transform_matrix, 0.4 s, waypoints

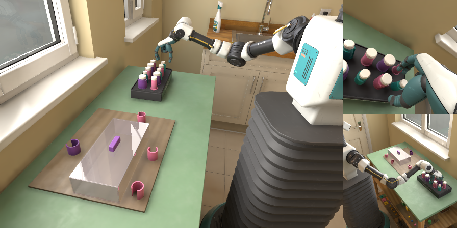R 506 -615 146, 0 0 -100, 89 -46 0, 60, tips 15 9 125, 24 84 125, 6 84 125, -10 40 66, -21 39 60. Base. Camera 505 665 616, -4 -83 -55, -100 1 5
matrix: 0.460 0.888 -0.003 0.506 0.888 -0.460 0.000 -0.615 -0.001 -0.002 -1.000 0.146; gripper: 0.060; thumb: 0.015 0.009 0.125; index: 0.024 0.084 0.125; middle: 0.006 0.084 0.125; ring: -0.010 0.040 0.066; little: -0.021 0.039 0.060
base: 0.000 0.000 0.000

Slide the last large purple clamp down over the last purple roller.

matrix: 0.460 0.888 -0.004 0.507 0.888 -0.460 0.000 -0.615 -0.002 -0.003 -1.000 0.145
base: 0.006 0.012 0.202
